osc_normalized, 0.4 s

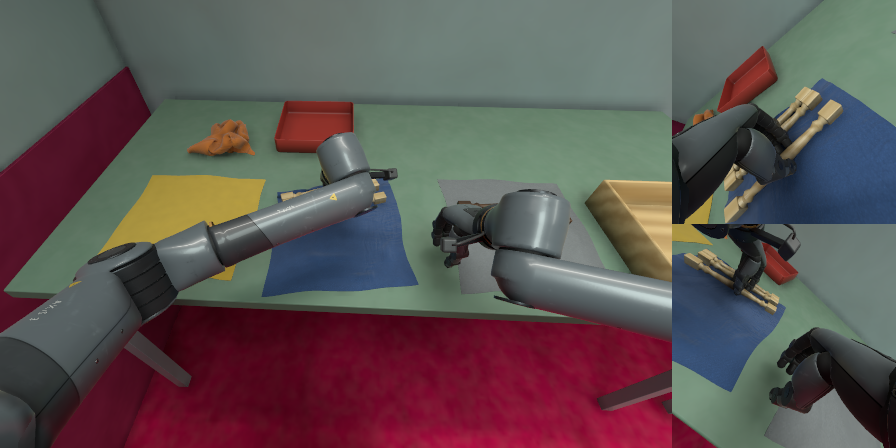R 480 -206 63, 0 1 -100, 100 7 0, 32, tips 17 23 123, 26 71 125, 6 71 125, -15 71 121. L 646 -13 21, -5 1 -100, -99 -11 5, 16, tips 16 -29 124, 25 -63 125, 6 -60 125, -13 -56 121. Base. Head 0 49. Camera 128 0 537, 66 0 -75, 0 -100 0

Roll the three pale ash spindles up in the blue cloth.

[0.000, 0.000, 0.000, 0.000, 0.000, 0.000, 0.33, 0.000, 0.000, 0.000, 0.000, 0.000, 0.000, 0.000, 0.000, 0.000, 0.000, 0.000, 0.000, 0.001, -0.002, -0.025, 0.000, 0.000, 0.000, 0.98, 0.000, 0.000, 0.000, 0.000, 0.000, 0.000, 0.000, 0.000, 0.000, 0.000, 0.000, 0.000, 0.000, 0.000, 0.000, 0.000, 0.000]
